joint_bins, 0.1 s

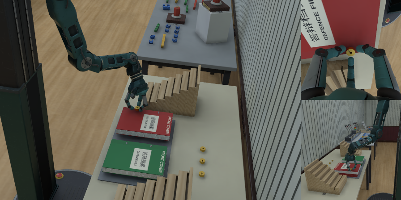R joints -47 9 71 -40 -79 -88, 363 206 822, -1 0 -100, -80 60 1, 33, tips 0 -25 152, 22 12 152, -22 13 152. Torso joints 832. Base. Camera 603 -1264 1900, -10 82 -57, 99 16 6

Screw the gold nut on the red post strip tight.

133 121 137 139 155 86 58 128 128 128 128 128 128 128 128 128 128 128 128 128
